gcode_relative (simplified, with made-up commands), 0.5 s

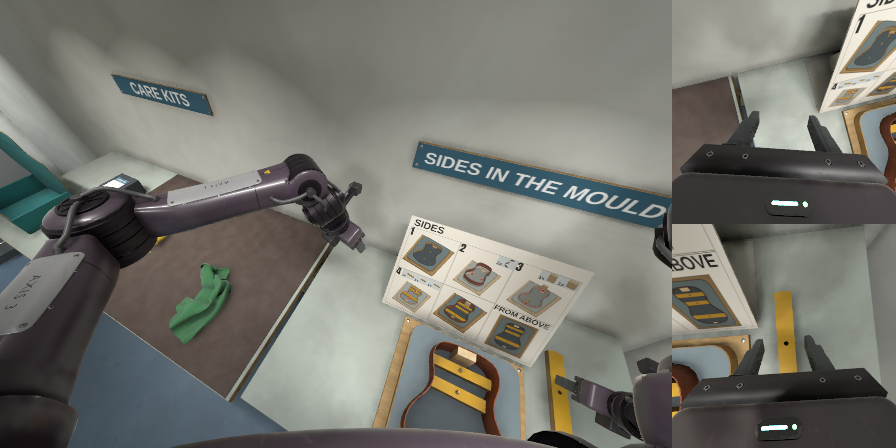R 215 -561 903, 40 -21 -89, -47 -88 0, 58. L 547 -56 1053, 30 -32 -90, -73 -68 0, 70. Base. Camera 135 -5 1563, 68 -2 -73, -3 -100 0

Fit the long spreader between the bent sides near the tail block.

T1 G91 G1 X0.1 Y-1.5 Z-50.7 A-0.3 B0.1 C-0.3 S57.8
T2 G91 G1 X0.0 Y-0.3 Z0.0
